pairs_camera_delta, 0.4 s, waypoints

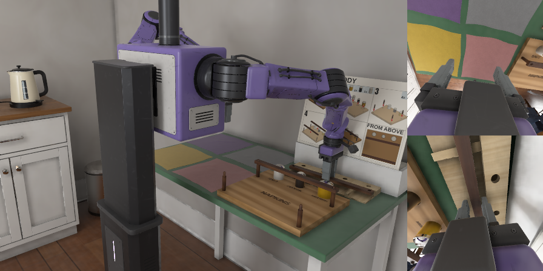R 479 152 1328, -1 96 29, 73 -19 66, 31. L 65 -79 1470, -1 96 29, 65 23 -72, 94. Base. Camera 567, 1 -96 -29

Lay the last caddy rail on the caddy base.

R: position x=+0 y=+9 z=+3 rotation rx=+0.0 ry=+0.0 rz=-0.1 | L: position x=+0 y=+0 z=+0 | base forward=+0 left=+0 turn_left=+0.0
